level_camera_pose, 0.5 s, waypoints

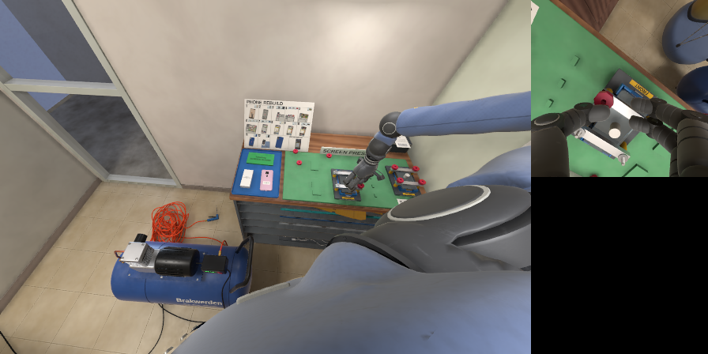R 445 796 566, 1 100 0, -89 1 -46, 28, tips 0 -25 158, 15 25 160, -15 25 160. Base. Head -28 52. Camera 878, 0 79 61, 100 0 0
R611699391501600500411501454028t500500500i500500500m500500500 B500500500 E500500

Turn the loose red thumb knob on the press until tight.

R613700385500600500411500454033t500495503m500499500
